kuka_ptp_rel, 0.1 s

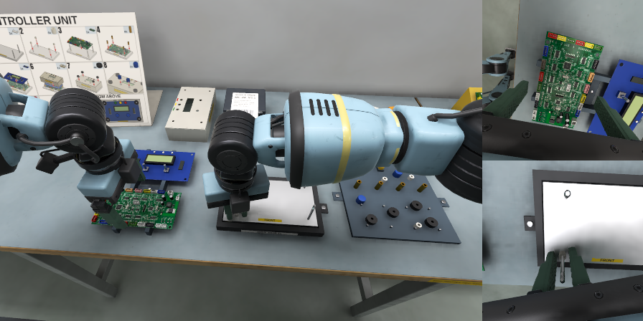R joints 113 9 -98 97 84 -82 73, 434 32 838, 0 0 -100, 27 -96 0, 21. L joints 130 54 -115 119 -90 74 -26, 438 255 861, -1 0 -100, 100 1 -1, 104. Torso joints 391. Base. Head 4 50. Camera 197 5 1290, 64 5 -77, 7 -100 0

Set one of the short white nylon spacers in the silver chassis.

R: PTP_REL {A1 0.07, A2 0.00, A3 0.06, A4 0.02, A5 0.08, A6 -0.07, A7 0.01}
